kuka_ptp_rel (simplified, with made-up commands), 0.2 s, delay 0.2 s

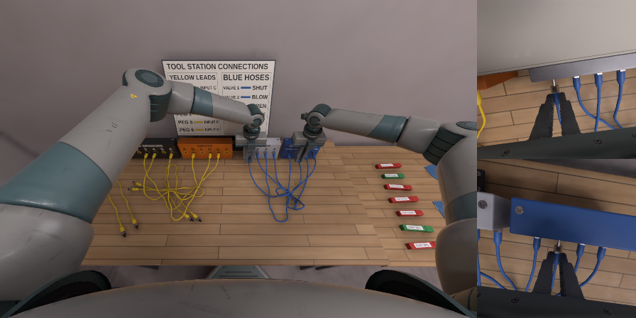R joints 76 45 -96 92 79 -75 49, 625 -297 60, 0 0 -100, 0 -100 0, 12. L joints 89 2 -119 76 97 -62 73, 623 -54 60, 0 0 -100, 0 -100 0, 12. Torso joints 834. Base. Head 0 52. Camera 132 -2 702, 61 0 -79, 0 -100 0

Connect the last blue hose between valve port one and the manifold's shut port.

R: PTP_REL {A1 -0.02, A2 -1.14, A3 0.32, A4 -2.70, A5 0.57, A6 -0.10, A7 -1.67}
R: GRIP(0.3)
L: PTP_REL {A1 -0.54, A2 -0.53, A3 0.42, A4 -2.83, A5 0.55, A6 -0.56, A7 -2.22}
L: GRIP(0.3)
